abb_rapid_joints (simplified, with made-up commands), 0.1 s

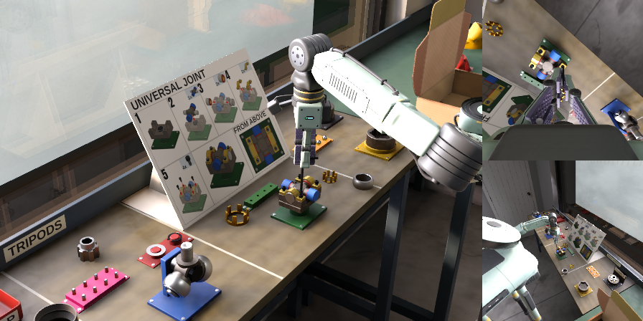R joints -76 112 66 111 -119 -102 126, 613 97 171, 0 0 -100, -19 98 0, 4. Torso joints 619. Base. Camera 497 1368 876, 17 -86 -49, -98 -20 0
MoveAbsJ [-76.1,111.6,66.5,111.3,-119.2,-102.1,126.0], v10, fine, tool0;
g_MoveTo 3.8;
Set_torso [619.4];
Set_base [0.0,0.0,0.0];

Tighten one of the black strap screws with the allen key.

MoveAbsJ [-76.8,114.2,67.9,111.0,-120.8,-99.8,99.3], v150, fine, tool0;
g_MoveTo 0.1;
